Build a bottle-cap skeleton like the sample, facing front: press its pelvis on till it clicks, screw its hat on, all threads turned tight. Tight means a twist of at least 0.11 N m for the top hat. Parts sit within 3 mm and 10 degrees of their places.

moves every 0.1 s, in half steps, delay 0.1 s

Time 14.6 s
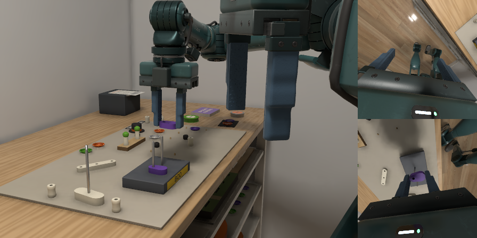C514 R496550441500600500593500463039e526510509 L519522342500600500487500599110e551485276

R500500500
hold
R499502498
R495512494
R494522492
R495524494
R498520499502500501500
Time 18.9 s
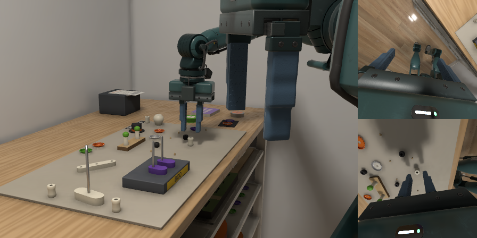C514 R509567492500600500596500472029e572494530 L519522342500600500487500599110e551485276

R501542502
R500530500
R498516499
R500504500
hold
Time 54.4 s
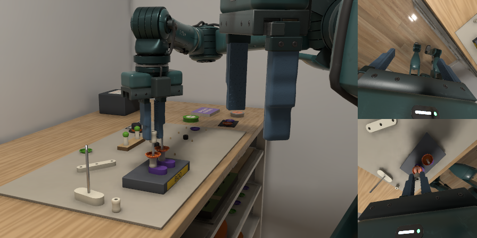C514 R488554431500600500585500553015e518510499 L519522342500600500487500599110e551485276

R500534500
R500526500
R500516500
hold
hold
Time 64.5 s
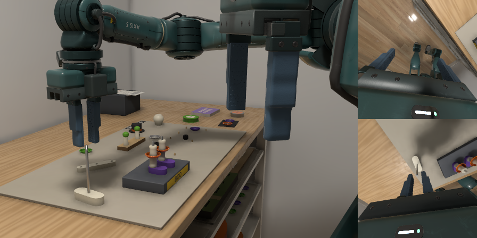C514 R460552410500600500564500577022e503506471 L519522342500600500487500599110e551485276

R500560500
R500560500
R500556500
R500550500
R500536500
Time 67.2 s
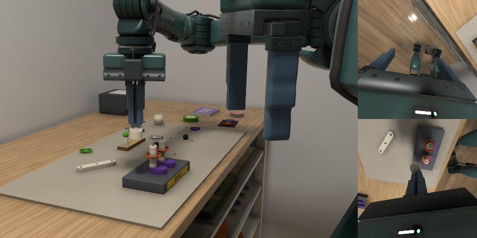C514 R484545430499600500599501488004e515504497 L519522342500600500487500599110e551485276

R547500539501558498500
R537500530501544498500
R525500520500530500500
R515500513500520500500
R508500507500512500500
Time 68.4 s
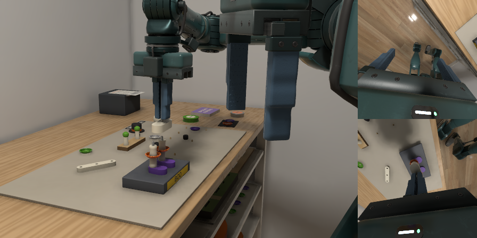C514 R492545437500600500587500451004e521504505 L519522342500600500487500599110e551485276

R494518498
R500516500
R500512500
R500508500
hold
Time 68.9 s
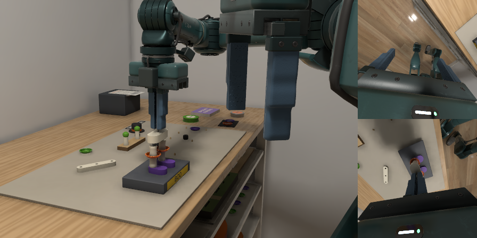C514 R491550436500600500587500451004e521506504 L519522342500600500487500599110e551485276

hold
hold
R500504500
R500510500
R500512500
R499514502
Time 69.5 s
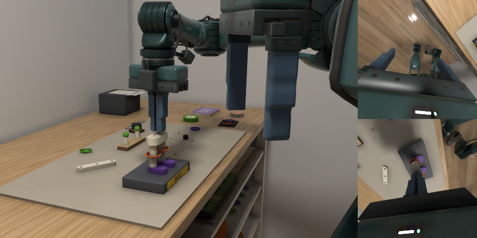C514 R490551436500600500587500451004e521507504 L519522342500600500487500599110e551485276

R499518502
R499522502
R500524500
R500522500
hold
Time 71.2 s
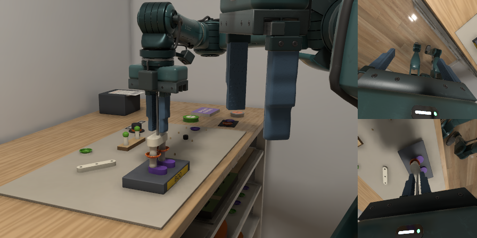C514 R490550436500600500587500451015e521506504 L519522342500600500487500599110e551485276

R500418500500500500530e492454493
R501414504e498436499 Le502496499
R504422514500496500500e510434509
R513458552500486500500e542460542
R521498590500476500500e568492565
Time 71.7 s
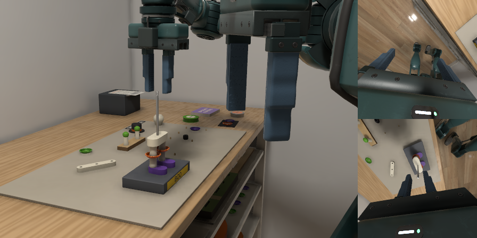C514 R491530437500600500587500451035e520494504 L519522342500600500487500599110e551485276

R526532613500472500500e589520577
R528548615501472498500e597526571
R526554613501472498500e606522566
R528554613500470500500
R528552613502470501500
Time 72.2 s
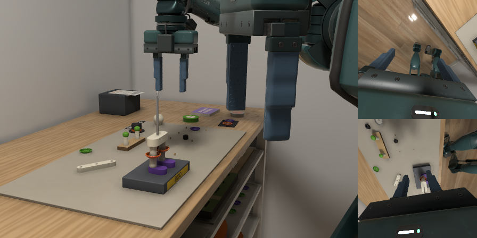C514 R497536464500600500596500473045e543496522 L519522342500600500487500599110e551485276

R528552613502470501500
R526552613502470501500
R526554614502470501500
R526554614500470500500
R526552614500470500500
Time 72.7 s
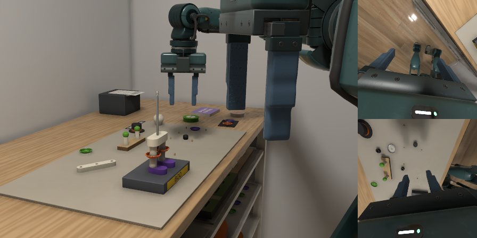C514 R504550494500600500600500500045e570498530 L519522342500600500487500599110e551484276

R526550613502472501500
R526548606502472501500
R524544593502474501500
R520538579502478501500e523500499
R513528560502484501500
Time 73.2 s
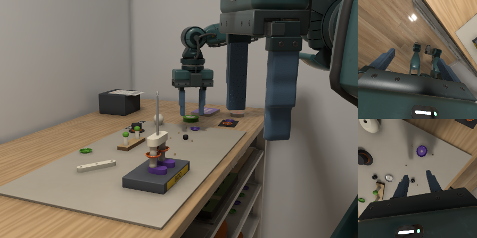C514 R511563522500600500597500525045e585495530 L519522342500600500487500599110e551484276

R509520545500488500500
R506512527
R504506516500496500500
hold
hold
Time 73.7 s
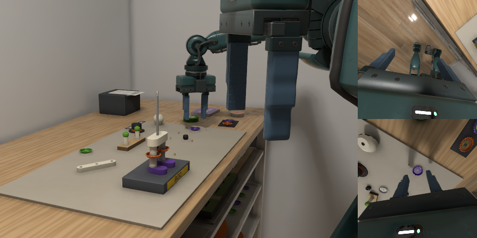C514 R513568533500600500594500534045e586495530 L519522342500600500487500599110e551484276

hold
hold
R501522498
R501540496
R501542498
R500530500
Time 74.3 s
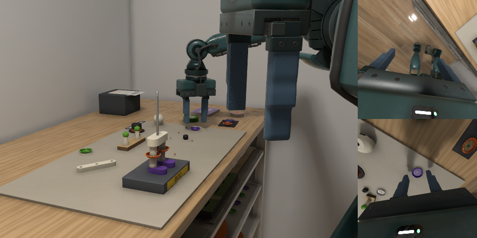C514 R513572532500600500594500535045e585495530 L519522342500600500487500599110e551484276

R500516500
hold
hold
hold
R500500500500500500481
hold
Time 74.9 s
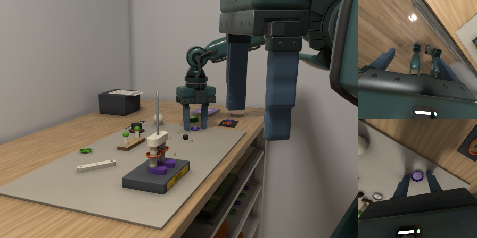C514 R513576532500600500594500535044e584495530 L519522342500600500487500599110e551484276

R498500499
hold
hold
R500500500500500500493
R499486496500500500504
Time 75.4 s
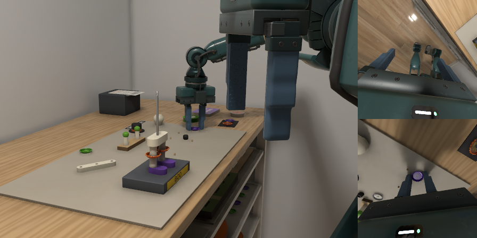C514 R513576532500600500594500535030e584495530 L519522342500600500487500599110e551484276

R498462487
R493444462
R482438428
R474438400e480508502
R471440389e460516502
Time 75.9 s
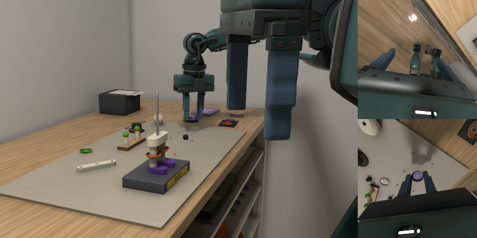C514 R511565522500600500594500534030e585495530 L519522342500600500487500599110e551484276

R470442386
R470442386
R470442384
R470442384
R470442386
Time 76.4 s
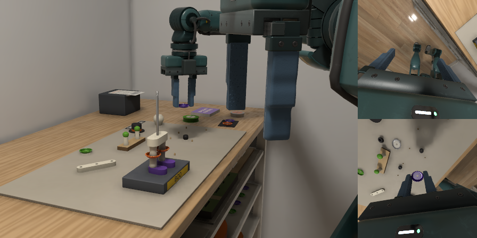C514 R503549492500600501594500534030e570497530 L519522342500600500487500599110e551484276

R470442386
R472442385
R472442385e389486452 Le500500500
R471444389e394478443
R471448395
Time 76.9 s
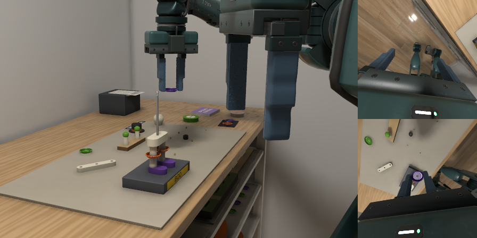C514 R495532459500600501594500534030e537496518 L519522342500600500487500599110e551484276

R476460407
R480474421
R485486439
R488494457e473484471
R492498472e486484483
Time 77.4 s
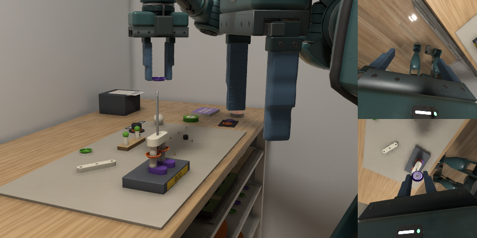C514 R490526441500600501594500534030e523493506 L519522342500600500487500599110e551484276

R496500484e496482493
R498500493
hold
hold
hold
R502510492
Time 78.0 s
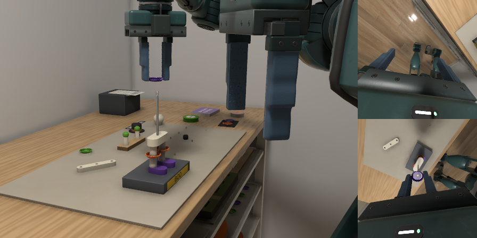C514 R489526438500600500594500534030e521489504 L519522342500600500487500599110e551485276

R507520485
R504524487
R502520494
R500516500
R499514502
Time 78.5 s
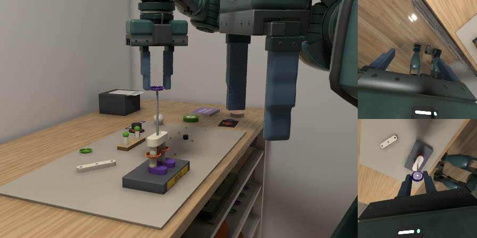C514 R490531436500600500594500534030e520491503 L519522342500600500487500599110e551485276

R500508500
hold
hold
R500520500
R500544500
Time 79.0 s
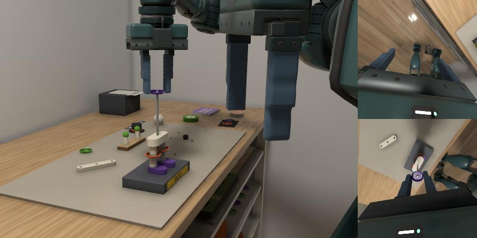C514 R490533436499600500594500534030e520492503 L519522342500600500487500599110e551485276

R499560502
R500562500
R500560500
R499554502
R499538502
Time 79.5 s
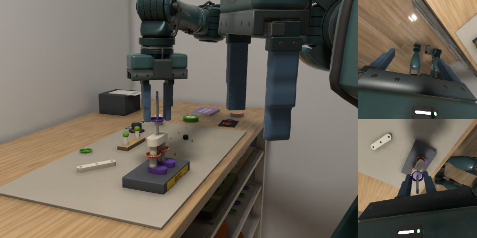C514 R490547436500600500594500535030e520498504 L519522342500600500487500599110e551485276

R500526500
hold
R500504500
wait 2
R500500500500500500510
R500500500500500500507
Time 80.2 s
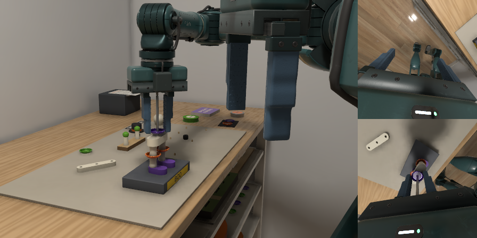C514 R490552436500600500594500535030e521500505 L519522342500600500487500599110e551485276

hold
hold
R500486500
R500460500
R500436500
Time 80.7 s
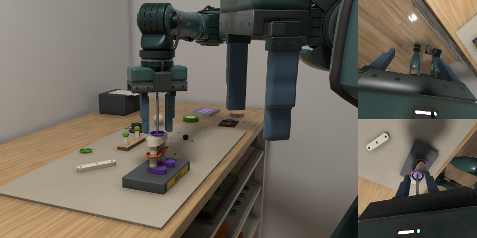C514 R490551436500600500594500535037e521500505 L519522342500600500487500599110e551485276

R501420498e497460495
R501414504500502500491
R504414514501504498500
R511440541501508498500
R517482581500516500500
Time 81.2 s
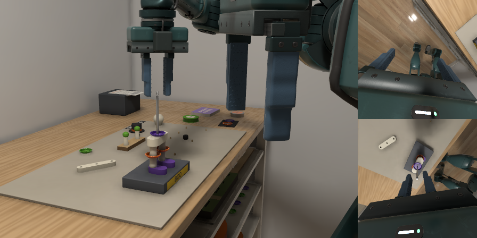C514 R490531437500600500594500533028e521491504 L519522342500600500487500599110e551485276

R524526608500522500500
R524556612500524500500
R524570608500524500500
R524574606500522500500
R524574606501522498500
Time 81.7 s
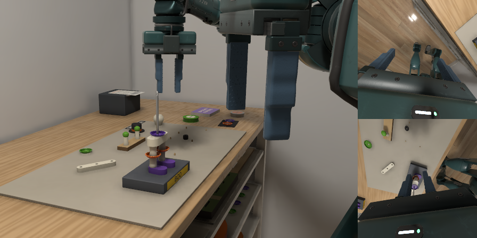C514 R496537462500600500599500515028e541496521 L519522342500600500487500599110e551485276

R524572608501522498500
R522572607502522501500
R523570603502522501500
R523564597500520500500
R518558585500518500500
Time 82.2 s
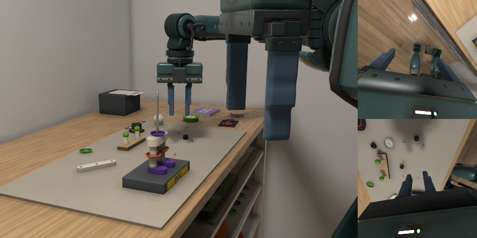C514 R502556490500600500600500496028e566499529 L519522342500600500487500599110e551485276

R515546567502514501500
R512534550502512501500
R508522534
R504514520500504500500
R502506509
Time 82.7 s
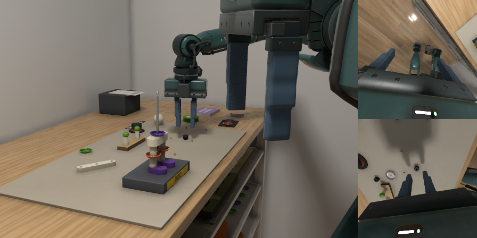C514 R506567506500600500599500484028e575498530 L519522342500600500487500599110e551485276

hold
R500500500
hold
hold
R500518500
R500534500
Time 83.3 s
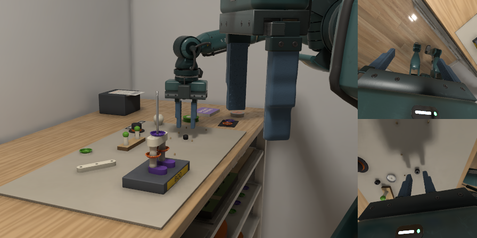C514 R506569507500600500599500483028e576497530 L519522342500600500487500599110e551485276

R500536500
R498524499
R500512500
hold
hold
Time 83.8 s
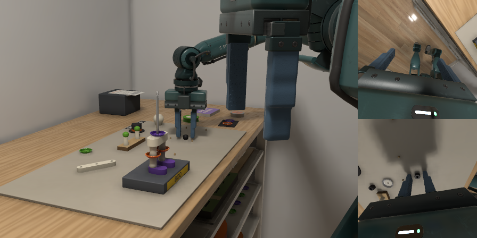C514 R506575507500600500599500483028e574498530 L519522342500600500487500599110e551485276

hold
R500500500500500500481
hold
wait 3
R500500500500500500495
R499488498
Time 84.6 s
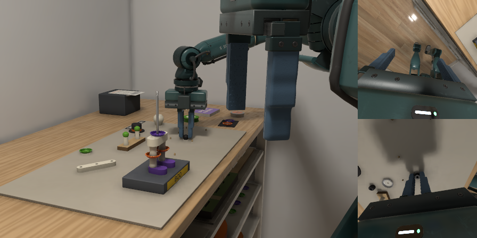C514 R506575507500600500599500483014e574498530 L519522342500600500487500599110e551485276

R498464491
R494444471500502500500
R487432440500504500500
R480428414500504500500
R477428403500504500500
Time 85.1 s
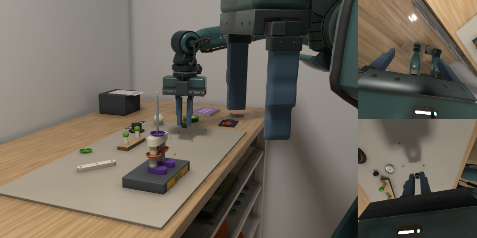C514 R504563498500600500598500481014e573498530 L519522342500600500487500599110e551485276

R478430401498504499500
R478432399498504499500e418498481
R476430399e409488475 Le502494499
R476430399500504500500
R478430401
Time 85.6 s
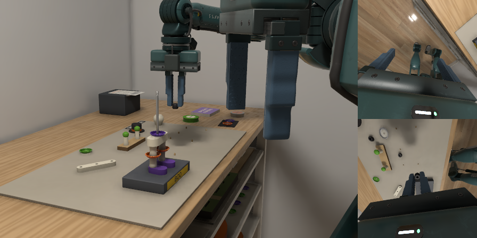C514 R498544472500600500598500478014e554498526 L519522342500600500487500599110e551484276

R478430399498504499500
R477434403498504499500
R479442410500504500500
R482456421500504500500
R485470433e450476451
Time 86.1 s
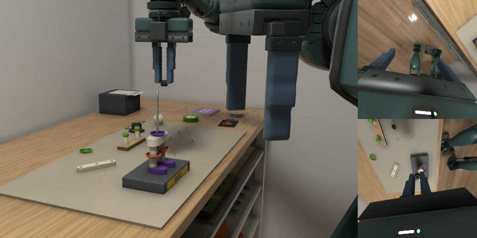C514 R492527446500600500597500474014e526491510 L519522342500600500487500599110e552484276

R489482448500502500500
R493492462
R495498475
R496500486
R498500493498502499500
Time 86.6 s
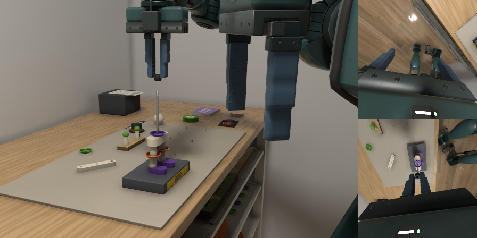C514 R490524437500600501596500473014e520488503 L519522342500600500487500599110e552484276

hold
hold
hold
R500512500
R498524499
R498526499
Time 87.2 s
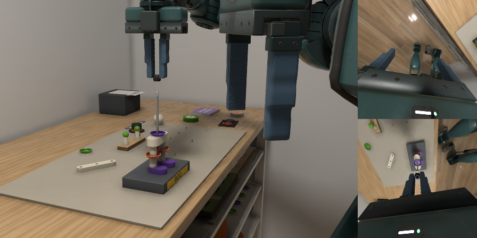C514 R490526436500600500596500472014e520489503 L519522342500600500487500599110e552484276

R500520500
R501514498
R501512498
R500508500
hold
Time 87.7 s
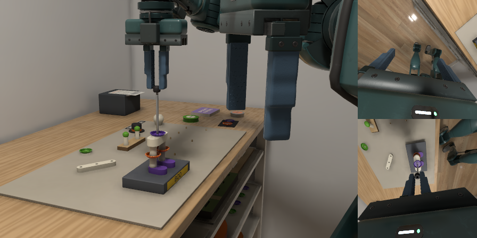C514 R490530436500600500596500472014e520491503 L519522342500600500487500599110e552484276

hold
hold
R500522500
R500546500
R500562500
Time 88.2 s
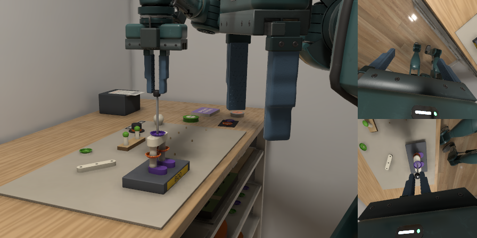C514 R490533436500600500596500472014e520492504 L519522342500600500487500599110e552484276

R498564499
R500562500
R500556500
R498544499
R500528500
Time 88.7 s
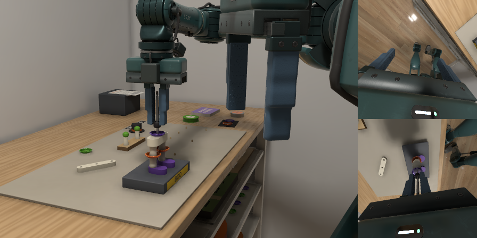C514 R490549436501600500596499472014e521498505 L519522342500600500487500599110e552484276

R500514500501500502500
hold
hold
R500500500500498500510
R498500499500498500507
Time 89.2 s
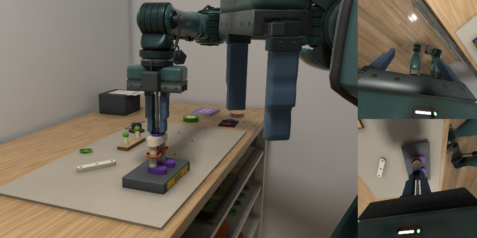C514 R490551436500600500596501472015e521500505 L519522342500600500487500599110e552484276

hold
hold
R500494500
R502472501e499484502
R502444501e500472500
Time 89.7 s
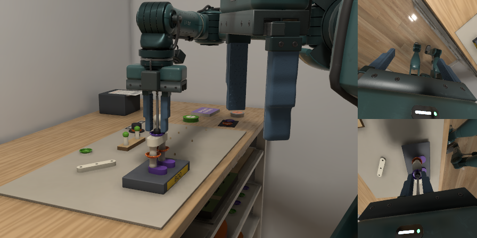C514 R490551436500600500596500473021e521500505 L519522342500600500487500599110e552484276

R500422500e499466498 Le498508499
R498412501498500499523e499462496
R488414511e499470496
R473426525e502472499 L500498500
R443466552
